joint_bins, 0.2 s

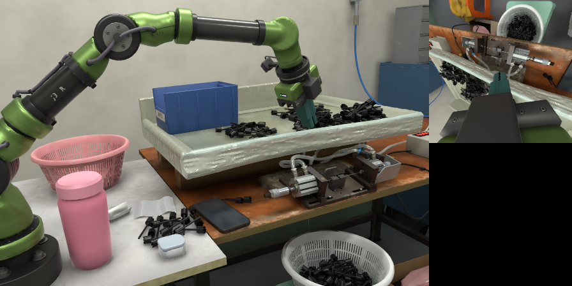R joints 51 45 -1 52 -2 68 43, 440 -471 212, 45 -18 -88, -76 44 -48, 3. Camera -384 -579 403, 89 37 -28, 37 -93 -6

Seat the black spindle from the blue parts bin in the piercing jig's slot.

132 143 127 130 151 87 155 0
